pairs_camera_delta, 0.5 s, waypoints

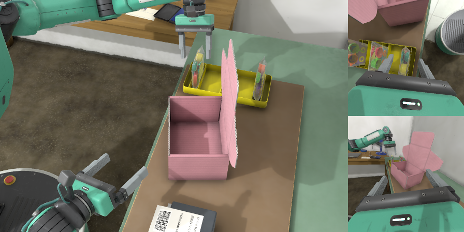R -114 112 994, 59 -54 60, 78 19 -60, 110. L 68 -191 1381, 5 94 34, -95 -7 32, 70. Base. Camera 1022, 1 -68 -74

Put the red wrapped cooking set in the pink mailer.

R: position x=+0 y=+0 z=+0 rotation rx=+0.0 ry=+0.0 rz=-0.1 | L: position x=-1 y=+30 z=+29 rotation rx=+1.3 ry=-2.9 rz=+2.9 grip=-15 | base forward=+0 left=+0 turn_left=+0.0
